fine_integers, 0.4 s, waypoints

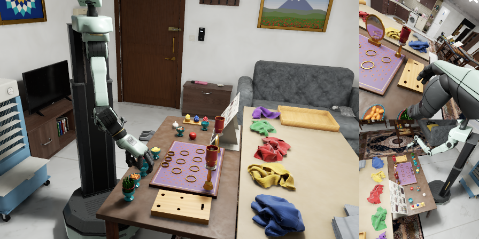R 740 -11 959, -6 10 -99, 80 60 1, 77, tips 20 8 149, 31 104 150, 8 104 150, -13 49 80. Base. Camera 1737 -414 1642, -79 47 -39, 50 87 5
73988,-1149,95899,-13537,-27206,-945,7671,1978,834,14884,3091,10439,15030,792,10391,15021,-1342,4853,7954,0,0,0

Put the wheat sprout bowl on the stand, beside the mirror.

72472,-5685,90955,-13439,-26997,-922,7694,1987,779,14885,3089,10456,15030,789,10408,15023,-1340,4854,7907,-15,-1,-3
